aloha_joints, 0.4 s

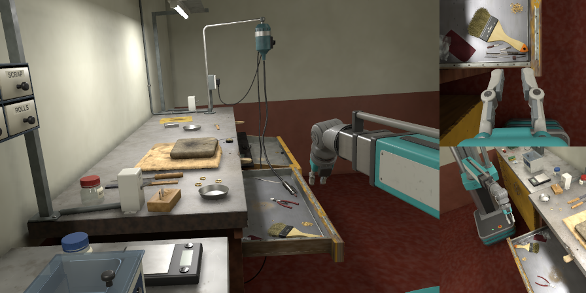R joints -13 54 54 -8 -57 -166, 732 134 232, 56 1 -83, 3 -100 0, 20. Torso joints 561. Camera -307 380 605, 97 3 -24, 2 -100 -6
[-0.224, 0.054, 0.054, -0.132, -0.994, -2.905, 0.28, 0.561]

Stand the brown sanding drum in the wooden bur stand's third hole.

[-0.225, 0.053, 0.053, -0.138, -0.978, -2.901, 0.28, 0.513]
